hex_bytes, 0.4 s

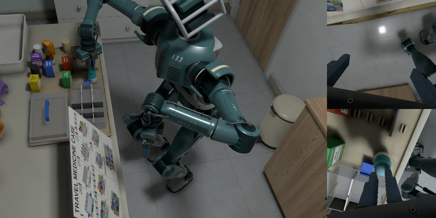R -249 1100 1132, 0 100 0, 73 0 68, 14. L 39 986 649, 0 100 0, 20 0 98, 110. Base. Camera 2008, 7 77 63, 100 -9 0

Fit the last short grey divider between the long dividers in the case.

A16925832807807B78DFA800800800800800800000800800800
